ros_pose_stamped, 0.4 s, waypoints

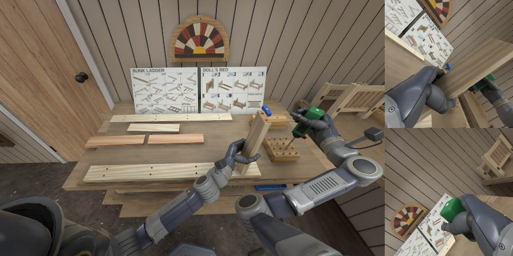R 600 -301 1096, 62 78 1, 78 -62 8, 3, tips 14 26 127, 21 49 117, 5 39 112, -12 43 114, -28 54 106. L 478 -162 986, 29 -96 1, -95 -29 -5, 34, tips 15 -24 122, 20 -77 124, 4 -69 124, -12 -73 121, -28 -84 109. Base. Head 10 44. Camera 114 13 1418, 71 13 -69, 18 -98 0
right_pose: {position: {x: 0.5995, y: -0.3013, z: 1.0960}, orientation: {x: -0.622, y: -0.331, z: -0.651, w: 0.283}}
right_gripper: {position: 0.0033}
right_thumb: {thumb_x: 0.0142, thumb_y: 0.0258, thumb_z: 0.1268}
right_index: {index_x: 0.0212, index_y: 0.0493, index_z: 0.1166}
right_middle: {middle_x: 0.0050, middle_y: 0.0389, middle_z: 0.1117}
right_ring: {ring_x: -0.0124, ring_y: 0.0433, ring_z: 0.1140}
right_little: {little_x: -0.0279, little_y: 0.0540, little_z: 0.1056}
left_pose: {position: {x: 0.4776, y: -0.1617, z: 0.9864}, orientation: {x: 0.556, y: -0.434, z: 0.581, w: 0.406}}
left_gripper: {position: 0.0344}
left_thumb: {thumb_x: 0.0152, thumb_y: -0.0235, thumb_z: 0.1217}
left_index: {index_x: 0.0202, index_y: -0.0766, index_z: 0.1237}
left_middle: {middle_x: 0.0039, middle_y: -0.0691, middle_z: 0.1242}
left_ring: {ring_x: -0.0124, ring_y: -0.0734, ring_z: 0.1210}
left_little: {little_x: -0.0277, little_y: -0.0841, little_z: 0.1086}
base: {forward: 0.0000, left: 0.0000, turn_left: 0.000}
head: {pan: 0.181, tilt: 0.763}

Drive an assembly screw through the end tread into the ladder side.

right_pose: {position: {x: 0.5983, y: -0.3003, z: 1.0759}, orientation: {x: -0.622, y: -0.357, z: -0.648, w: 0.257}}
right_gripper: {position: 0.0000}
right_thumb: {thumb_x: 0.0116, thumb_y: 0.0469, thumb_z: 0.1223}
right_index: {index_x: 0.0195, index_y: 0.0371, index_z: 0.1103}
right_middle: {middle_x: 0.0050, middle_y: 0.0367, middle_z: 0.1105}
right_ring: {ring_x: -0.0101, ring_y: 0.0385, ring_z: 0.1112}
right_little: {little_x: -0.0208, little_y: 0.0445, little_z: 0.1011}
left_pose: {position: {x: 0.4778, y: -0.1605, z: 0.9860}, orientation: {x: 0.558, y: -0.433, z: 0.580, w: 0.405}}
left_gripper: {position: 0.0189}
left_thumb: {thumb_x: 0.0178, thumb_y: -0.0715, thumb_z: 0.0998}
left_index: {index_x: 0.0206, index_y: -0.0481, index_z: 0.1163}
left_middle: {middle_x: 0.0046, middle_y: -0.0527, middle_z: 0.1188}
left_ring: {ring_x: -0.0116, ring_y: -0.0628, ring_z: 0.1183}
left_little: {little_x: -0.0277, little_y: -0.0801, little_z: 0.1093}
base: {forward: -0.0001, left: -0.0003, turn_left: -0.001}
